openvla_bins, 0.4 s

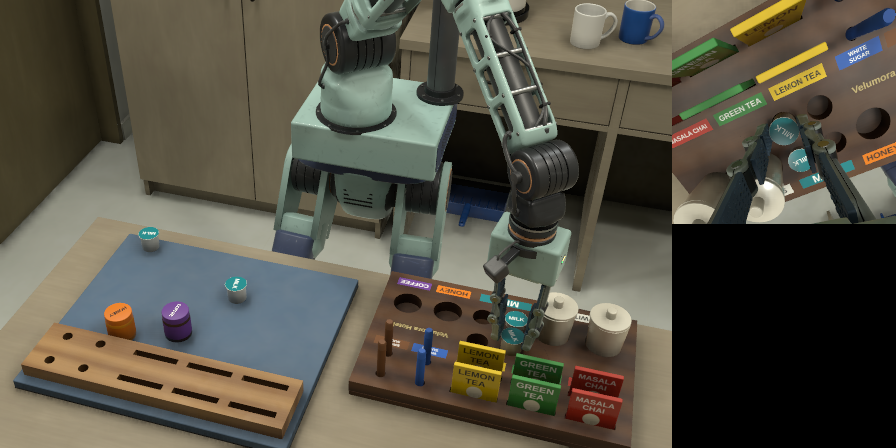R 260 154 1263, 0 79 61, -89 -28 36, 34. Base. Camera 965, 0 -79 -61

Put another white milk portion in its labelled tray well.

127 135 133 128 128 128 53 128 128 128
